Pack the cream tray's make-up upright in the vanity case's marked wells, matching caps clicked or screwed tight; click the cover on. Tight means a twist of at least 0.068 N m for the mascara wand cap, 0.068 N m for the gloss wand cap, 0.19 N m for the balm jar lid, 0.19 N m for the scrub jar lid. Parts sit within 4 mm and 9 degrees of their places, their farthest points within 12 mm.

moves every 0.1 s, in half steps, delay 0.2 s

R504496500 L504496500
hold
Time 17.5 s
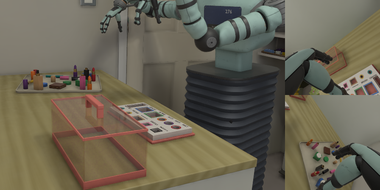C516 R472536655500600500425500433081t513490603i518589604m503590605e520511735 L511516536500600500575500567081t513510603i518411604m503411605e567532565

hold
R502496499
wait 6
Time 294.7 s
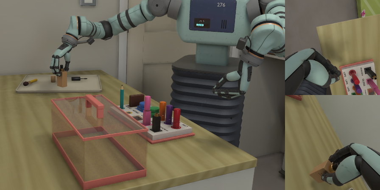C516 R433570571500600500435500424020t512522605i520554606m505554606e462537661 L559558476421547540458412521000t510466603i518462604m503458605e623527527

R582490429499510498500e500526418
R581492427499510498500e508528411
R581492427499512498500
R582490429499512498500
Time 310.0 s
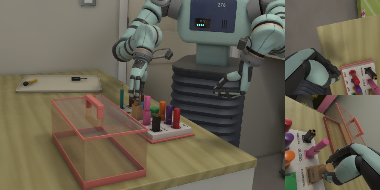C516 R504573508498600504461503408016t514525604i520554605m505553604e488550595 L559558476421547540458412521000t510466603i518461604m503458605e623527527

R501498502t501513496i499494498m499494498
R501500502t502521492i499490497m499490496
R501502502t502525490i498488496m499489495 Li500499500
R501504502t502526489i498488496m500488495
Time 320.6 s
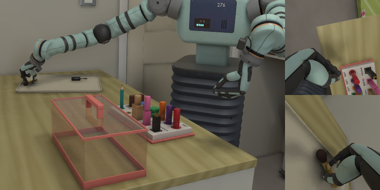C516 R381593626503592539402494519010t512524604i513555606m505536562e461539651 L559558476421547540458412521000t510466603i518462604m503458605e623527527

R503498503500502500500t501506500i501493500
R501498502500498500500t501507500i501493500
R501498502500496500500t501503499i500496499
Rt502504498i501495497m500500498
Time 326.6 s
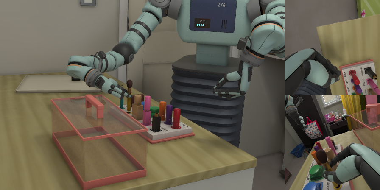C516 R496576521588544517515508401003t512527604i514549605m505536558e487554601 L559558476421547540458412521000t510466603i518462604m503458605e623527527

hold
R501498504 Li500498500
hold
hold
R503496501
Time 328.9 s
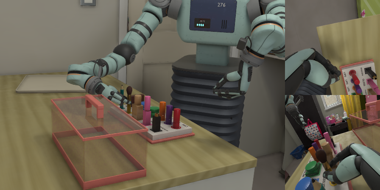C516 R496581521589544515515503401003t513527604i514549605m505536558e489554600 L559558476421547540458412521000t510466603i518462604m503458605e623527527

R501496502t500502500i500498500
Rt500499500i500499500
R501494502i500501500
R499494503t500498500i500502500
Rt500498500i500503500
R498492501t500497500i500503500
R487476499t500492500i499510500m500500502
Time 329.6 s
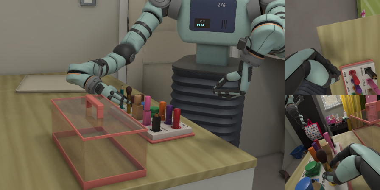C516 R496581521589544515515503401006t512525604i514551606m505536558e488554600 L559558476421547540458412521000t510466603i518462604m503458605e623527527

R475462501500502500500t500488500i499514500
R465458514507506502500t500491500
R459458527514510503500m500500502
R464474540521516505500m500500502
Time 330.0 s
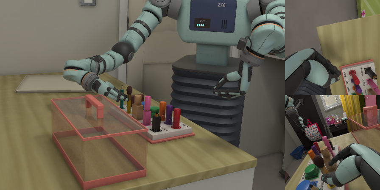C516 R491576520589544514514504401020t512516605i513562606m505536560e485552601 L559558476421547540458412521000t510466603i518461604m503458605e623527527

R471490548526518505500
R472498550527520504500 Lt502497500i500499500
R470500548527520504500
R469500547528520506500e480502542
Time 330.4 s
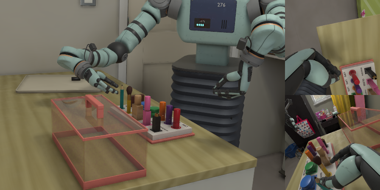C516 R483572529588545511501521402025t512513605i513566606m505536562e479554612 L559558476421547540458412521000t510466603i518461604m503458605e623527527

R466500545528520506500
R464500544526520505500
R463500542526520505500
R463500542528520506500
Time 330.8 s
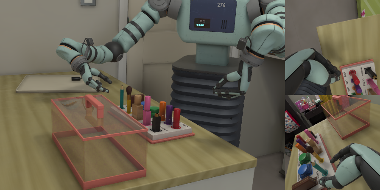C516 R475573539588548506484541410025t512513605i513566606m505536562e474554623 L559558476421547540458412521000t510466604i518462604m503458605e623528527

R463498542528520506500
R464498544528520506500
R463498542528520506500e479478523 Lt501498499
R463500542528518506500 Li501498500
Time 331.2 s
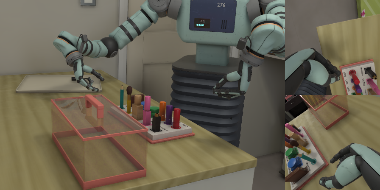C516 R466573548586551503469557424025t512513605i513566606m505536562e468549631 L559558476421547540458412521000t510466604i518462604m503458605e623528527

R464500544528518506500
R465500544528520506500
R465498544526520507500
R468498545526520507500
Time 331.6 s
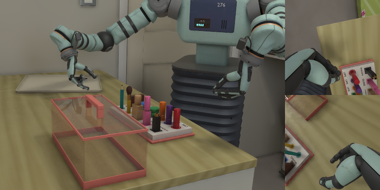C516 R457574557584555501455570444025t512513605i513566606m505536562e463543637 L559558476421547540458412521000t510466603i518462604m503458605e623527527

R469498547528520506500
R471498546528520506500
R471498546528520506500e488474513 Li500498500
R471500548528520506500
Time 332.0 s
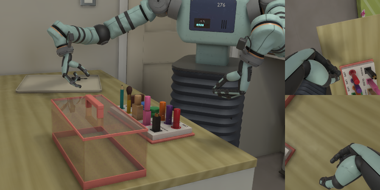C516 R449575567581558500445577468025t512513605i513566606m505536562e458536643 L559558476421547540458412521000t510466603i518462604m503458605e623527527

R474498549528520506500
R477498550528520506500
R477498552528520506500
R479498551526520507500
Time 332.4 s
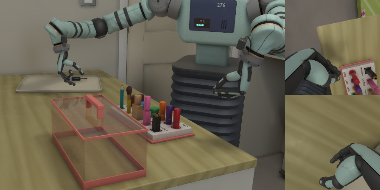C516 R442576577578562500438578494025t512513605i513566606m505536562e456529647 L559558476421547540458412521000t510466603i518462604m503458605e623527527

R480500553526520507500
R483500554528520506500
R483498554528520506500
R485498555528518506500
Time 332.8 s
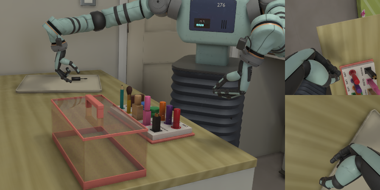C516 R437576588575566501435574520025t512513605i513566606m505536562e454522651 L559558476421547540458412521000t510466603i518462604m503458605e623527527

R486498557528520506500e496480506
R488498556528520506500e498484505
R488500558528520506500
R489500560528520506500
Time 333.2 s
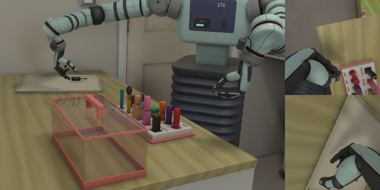C516 R433577601573569504437564545025t512513605i513566606m505536562e453516653 L559558476421547540458412521000t510466603i518462604m503458605e623528527

R491500559528520506500
R491498559528520506500
R491498559528520506500
R494500560527518504500
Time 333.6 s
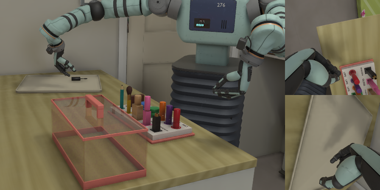C516 R430578614570571508443549567025t512513605i513566606m505536562e452511655 L559558476421547540458412521000t510466603i518462604m503458605e623527527

R494500560528520506500
R494500560528520506500
R494498560528520506500
R493498559528520506500e497490488
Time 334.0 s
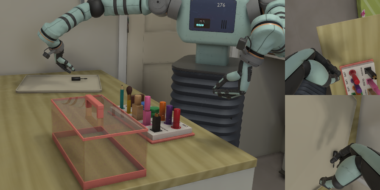C516 R427579627568572512454530583025t512513605i513566606m505536562e452508655 L559558476421547540458412521000t510466603i518462604m503458605e623527527

R493500559528520506500e496494484
R490500557526518507500e496500484
R491502555526518505500e498506484
R493506543521514505500e497514482
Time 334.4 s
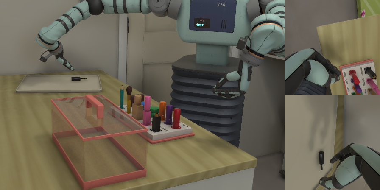C516 R425579640567572516467509594025t512513605i513566606m505536562e452507653 L559558476421547540458412521000t510466603i518462604m503458605e623527527

R495510530514508503500e498520484
R498506516507504502500
hold
R504496500501500502500
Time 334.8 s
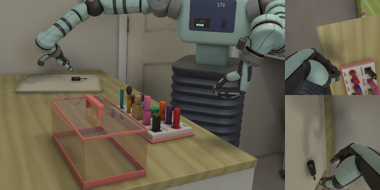C516 R422581649567571520476496597025t512513605i513566606m505536562e452509651 L559558476421547540458412521000t510466603i518461604m503458605e623527527

hold
R503496501
R503500501t501504500i500496500
R510516503t501506500i500494500
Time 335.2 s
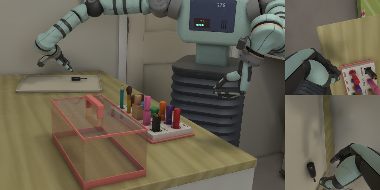C516 R423582649567572520476495597025t512513605i513566606m505536562e452509651 L559558476421547540458412521000t510466603i518461604m503458605e623527527

R515530505i500494500
R520540507t500501500i500497500
R522542506t500504499i500495499m500500499 Li500499500
R517532504t500501500i500498500m500500501
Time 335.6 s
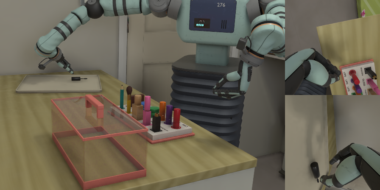C516 R424587649567572520476495597018t513518605i513560606m505536562e452513651 L559558476421547540458412521000t510466603i518461604m503458605e623527527

R510518505t500502500i500496499m500501500
R507506502t500502500m500500499
Rt500501500i500501500m500500501
Rm500500501
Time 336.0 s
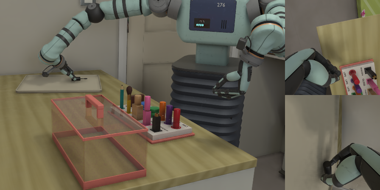C516 R427594650567572520476495597014t513520604i513557605m505537562e453516651 L559558476421547540458412521000t510466603i518462604m503458605e623527527

Rt500499500
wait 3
Rt501499501
hold
R504496500500502500500
hold
R503498501
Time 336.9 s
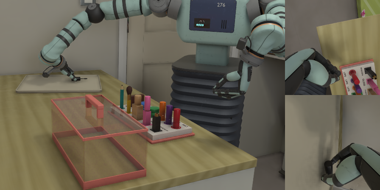C516 R427594650567572520476495597015t512520605i513558605m505537563e453516651 L559558476421547540458412521000t510466603i518462604m503458605e623527527

Rt501506500i500495500
R503498501503502501500t501507500 Li501498500
Ri500495500
R503498503500498500500t501507500i500495500
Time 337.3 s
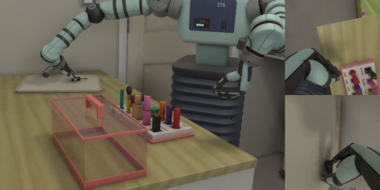C516 R427594650567572520478494597010t512523605i513555605m505537563e453516650 L559558476421547540458412521000t510466603i518462604m503458605e623527527

R503496503498498501500t501507500i500495500
Rt501504499i500496499m500500499
Rt501504498m500500498
Rm500500497
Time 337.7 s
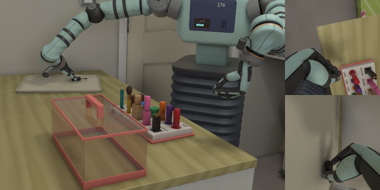C516 R427594650567572520477495597006t512527606i513553606m505537562e452516651 L559558476421547540458412521000t510466603i519462604m503458605e623527527

hold
R502484499m500500498
R504460499498498501500 Li500498500
R509446479494494500500
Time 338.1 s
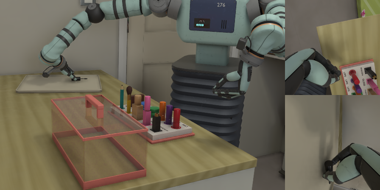C516 R427593650567572520477495597006t512526605i513553606m505537560e452515651 L559558476421547540458412521000t510466603i519462604m503458605e623527527

R517444450486488503500
R520452426480482504500
R519466411475478503500
R517476405474478504500
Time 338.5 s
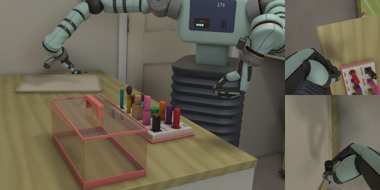C516 R430582640563575519468503595006t512526605i513553606m505537559e452503653 L559558476421547540458412521000t510466603i518462604m503458605e623527527

R516478404474478506500
R516478404474478506500
R516478404474476506500e497512475
R518478403474476506500e497520475 Le497498499
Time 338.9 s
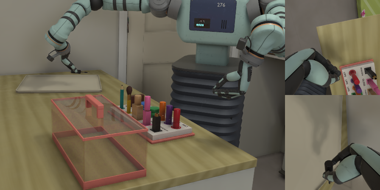C516 R433578618557581515451519585006t512526605i513553606m505537559e451501650 L559558476421547540458412521000t510466603i518462604m503458605e623527527

R519480405474478506500
R519480405474478504500
R520478404474478504500
R524480409474478506500
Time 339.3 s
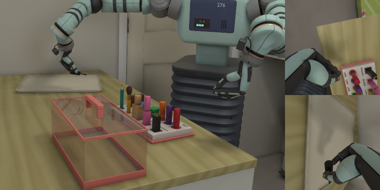C516 R437574596552585508436532570006t512526605i513553606m505537559e451505644 L559558476421547540458412521000t510466603i518462604m503458605e623528527

R525478411472476506500
R529480414472476506500
R533480414474478506500
R536480417474478506500
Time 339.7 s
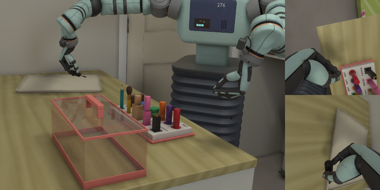C516 R442570575548588500423541549006t512526605i513553606m505537559e451508637 L559558476421547540458412521000t510466603i518462604m503458605e623528527

R539478418474476506500e508532465
R542478421474476506500
R547480423472478505500
R551480426472478505500
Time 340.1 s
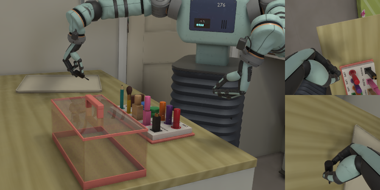C516 R450566556545589492415546526006t512526605i513553606m505537559e452514629 L559558476421547540458412521000t510466603i518462604m503458605e623527527

R554480429474476506500
R557480432474476506500
R560480434474478506500
R563480435474478506500
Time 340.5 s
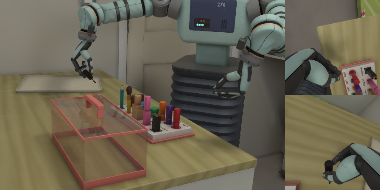C516 R462563540544588482411545501006t512526605i513553606m505537559e455519622 L559558476421547540458412521000t510466603i518462604m503458605e623527527

R566480438472476506500e520536464
R568480439472476505500
R571482440474476504500
R572480442474478506500
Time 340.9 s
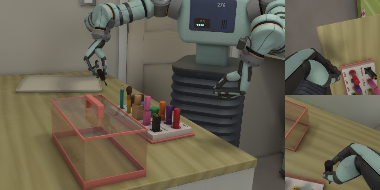C516 R476559525545585473411539476006t512526605i513553606m505537559e459525614 L559558476421547540458412521000t510466603i518462604m503458605e623528527

R574480441474478506500
R574480441474476504500
R572482444472476505500
R572482444472476506500
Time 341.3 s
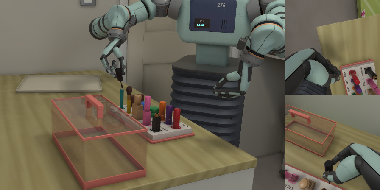C516 R492555511547581465416529454006t512526605i513553606m505537559e465531605 L559558476421547540458412521000t510466603i518461604m503458605e623528527

R570482443474478506500
R567484440474478504500
R563486437474476504500
R552500437476478505500 Lt501497499i500499500
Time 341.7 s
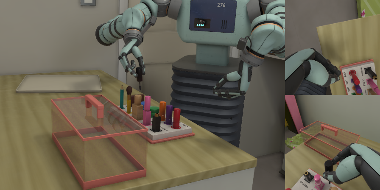C516 R508551498551575459425515435006t512527605i513553606m505537559e473535597 L559558476421547540458412521000t510466603i518461604m503458605e623528527

R541520439478480504500
R527538453482486503500
R512546476490494502500
R502538495496498501500
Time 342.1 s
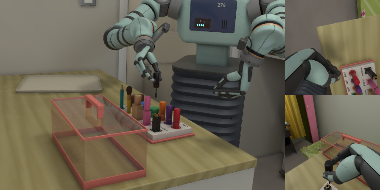C516 R518555484555570455436502423006t512526605i513553606m505537559e481538591 L559558476421547540458412521000t510466603i518462604m503458605e623528527

R499518503
hold
hold
hold
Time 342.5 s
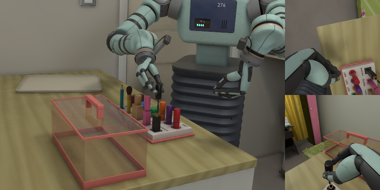C516 R518561483555570455437500423006t512526605i513553606m505537559e483541591 L559558476421547540458412521000t510466603i518462604m503458605e623528527

hold
hold
R499496503
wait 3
R500502504496500501500
R500508506495500504500
R502510506
